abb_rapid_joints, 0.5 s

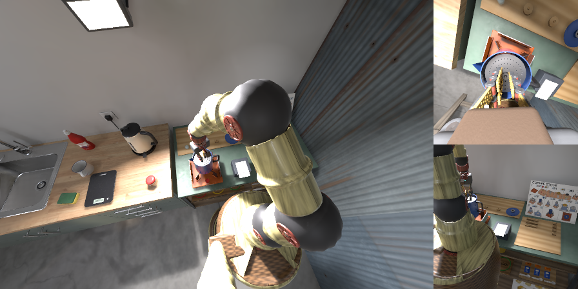R joints -30 3 41 104 0 32 0, 422 230 1106, 0 0 -100, 50 -87 0, 15. Torso joints 424. Base. Camera 42 187 1899, 50 -6 -87, -11 -99 0
MoveAbsJ [-30.2,2.7,40.7,104.4,0.3,32.0,0.1], vmax, fine, tool0;
g_MoveTo 14.6;
Set_torso [424.3];
Set_base [0.0,0.0,0.0];

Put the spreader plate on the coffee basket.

MoveAbsJ [-30.3,3.1,41.0,104.3,0.3,31.5,0.3], vmax, fine, tool0;
g_MoveTo 24.8;
